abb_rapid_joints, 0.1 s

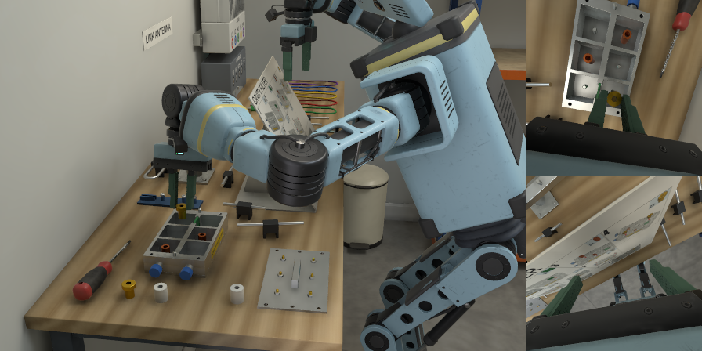R joints 143 4 -79 92 -64 101 -87, 379 52 1134, 0 0 -100, 0 -100 0, 110. L joints 96 77 -58 104 -105 109 -51, 441 517 954, -5 25 -97, 96 28 2, 23. Torso joints 392. Base. Camera -149 1353 1468, 40 -82 -41, -90 -43 -1
T_ROB_R: MoveAbsJ [143.1,4.4,-78.7,92.1,-64.0,101.1,-87.2], vmax, fine, tool0;
T_ROB_R: g_MoveTo 110.0;
T_ROB_L: MoveAbsJ [95.5,76.8,-58.1,104.2,-104.7,109.4,-51.3], vmax, fine, tool0;
T_ROB_L: g_MoveTo 22.8;
Set_torso [391.6];
Set_base [0.0,0.0,0.0];

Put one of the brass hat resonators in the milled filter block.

T_ROB_L: MoveAbsJ [95.0,76.9,-58.3,104.2,-105.0,108.6,-51.2], vmax, fine, tool0;
T_ROB_L: g_MoveTo 1.0;
